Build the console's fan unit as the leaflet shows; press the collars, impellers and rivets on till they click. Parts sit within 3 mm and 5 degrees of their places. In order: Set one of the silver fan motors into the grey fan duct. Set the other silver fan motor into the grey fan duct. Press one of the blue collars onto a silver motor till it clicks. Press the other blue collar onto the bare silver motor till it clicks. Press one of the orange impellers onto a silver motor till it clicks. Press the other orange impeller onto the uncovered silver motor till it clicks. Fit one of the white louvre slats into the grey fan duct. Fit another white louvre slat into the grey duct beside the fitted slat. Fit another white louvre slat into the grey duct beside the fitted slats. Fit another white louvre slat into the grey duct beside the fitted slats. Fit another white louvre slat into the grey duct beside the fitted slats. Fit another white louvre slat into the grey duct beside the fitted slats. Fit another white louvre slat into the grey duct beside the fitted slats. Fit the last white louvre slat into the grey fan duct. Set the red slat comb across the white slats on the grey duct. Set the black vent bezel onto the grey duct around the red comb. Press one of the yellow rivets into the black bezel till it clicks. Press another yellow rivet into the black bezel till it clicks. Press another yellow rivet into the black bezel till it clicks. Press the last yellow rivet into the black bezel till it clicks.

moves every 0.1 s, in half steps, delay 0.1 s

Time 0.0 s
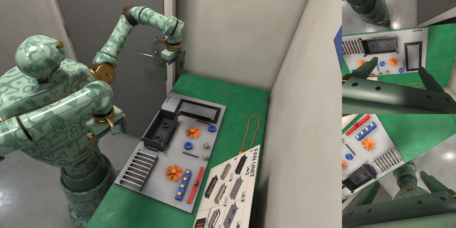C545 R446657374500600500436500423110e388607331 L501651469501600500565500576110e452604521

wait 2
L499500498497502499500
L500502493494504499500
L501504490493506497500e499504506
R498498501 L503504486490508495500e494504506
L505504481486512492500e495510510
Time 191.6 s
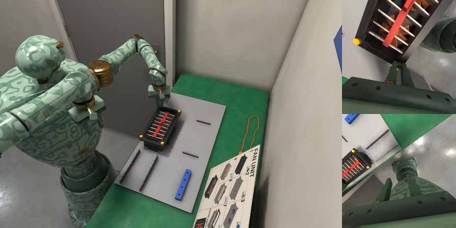C545 R427659389500600500432500426040e386606329 L483707473500600500400500502012e451648538

hold
hold
L500496500e498508504
L500482500
L501462502
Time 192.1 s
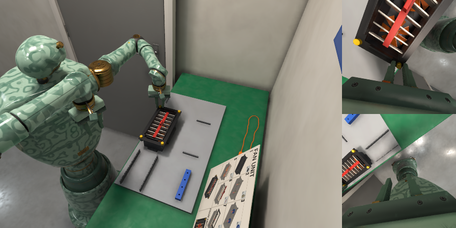C545 R427659389500600500432501426040e386606329 L483707472500600500400500502020e451648538

L507438507
L513422513
L522422524
L531430535
L544444548e491492505
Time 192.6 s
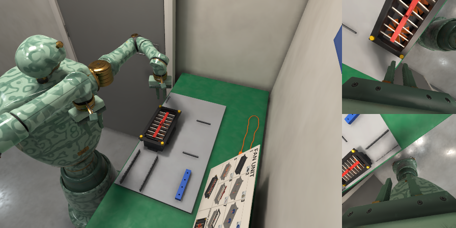C545 R427659389500600500432501426040e386606329 L485692475500600500400500503020e450646538

L553456556500500500520e494490501
L556470560e496490500
L550484554
L537494541
L523498526
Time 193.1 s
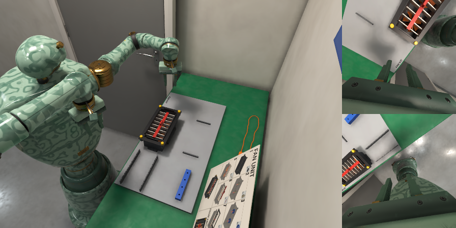C545 R427659389500600500432501426040e386606329 L498681488500600499400500503040e449644539

L510498513
hold
hold
L500500500
hold
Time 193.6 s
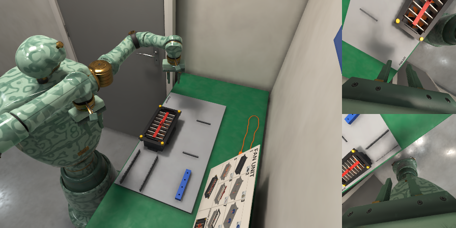C545 R427659389500600500432501426040e386606329 L501681492500600499400500503040e449643539

hold
hold
hold
hold
hold
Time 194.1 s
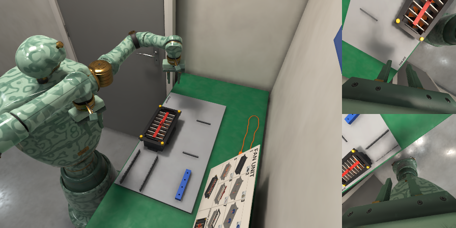C545 R427659389500600500432501426040e386606329 L501681492500600499400500503040e449643539

done
